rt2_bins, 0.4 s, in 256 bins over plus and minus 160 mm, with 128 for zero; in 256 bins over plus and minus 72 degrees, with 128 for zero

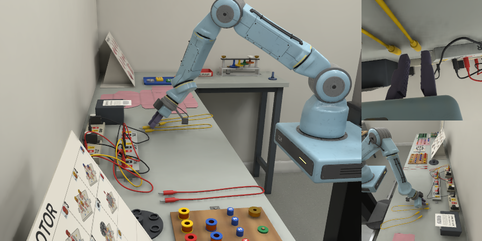R 625 -213 33, 61 9 -79, -15 99 -1, 18. Base. Camera 711 1104 511, -14 -93 -33, -99 14 2

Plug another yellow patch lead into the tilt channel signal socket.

0 130 129 116 128 128 129 192 128 128 128
